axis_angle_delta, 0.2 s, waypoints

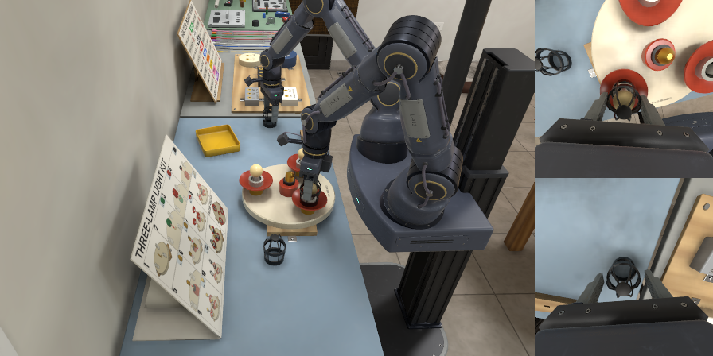R 395 -475 47, 0 0 -100, 30 -95 0, 73. L 319 70 118, 1 0 -100, -39 -92 0, 57. Base. Camera 504 967 854, -6 -79 -61, -100 5 2

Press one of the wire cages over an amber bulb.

right position: 0.0 0.0 0.0
left position: 0.0 0.0 0.0; rotation: 0.45 -0.41 0.79 0.1; gripper: 4.5
base: 0.0 0.0 0.0
